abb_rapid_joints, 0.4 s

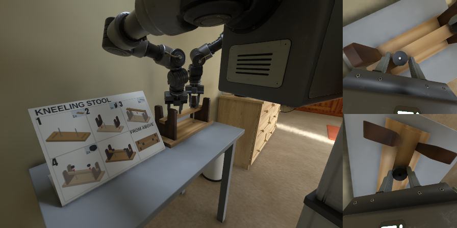R joints 98 -2 -135 63 -51 26 -161, 621 -92 142, 0 0 -100, -61 -79 1, 36. L joints 86 18 -106 106 -64 -33 156, 545 85 144, 42 -13 -90, -31 -95 0, 50. Torso joints 784. Base. Camera -156 438 393, 86 -41 -32, -43 -90 0
T_ROB_R: MoveAbsJ [97.6,-2.4,-134.6,63.1,-51.5,26.0,-160.7], vmax, fine, tool0;
T_ROB_R: g_MoveTo 36.1;
T_ROB_L: MoveAbsJ [85.6,18.1,-105.9,106.1,-64.1,-33.1,155.7], vmax, fine, tool0;
T_ROB_L: g_MoveTo 49.8;
Set_torso [784.3];
Set_base [0.0,0.0,0.0];

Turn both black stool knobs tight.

T_ROB_R: MoveAbsJ [97.5,-2.4,-134.7,62.9,-51.5,26.0,-160.7], vmax, fine, tool0;
T_ROB_R: g_MoveTo 0.0;
T_ROB_L: MoveAbsJ [88.2,17.0,-103.7,104.5,-68.4,-26.2,159.5], vmax, fine, tool0;
T_ROB_L: g_MoveTo 53.8;
